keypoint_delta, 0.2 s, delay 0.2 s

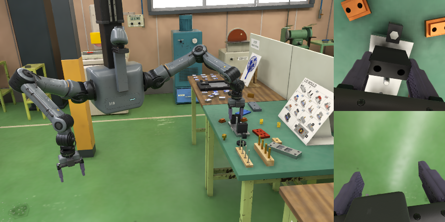R -510 792 1198, 0 100 0, -88 0 -47, 94. L 405 693 1643, 0 100 0, 100 0 6, 58. Base. Camera 1574, -2 36 93, 100 4 0

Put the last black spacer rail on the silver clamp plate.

R500500500 L501501500509499502490499500 B500500500
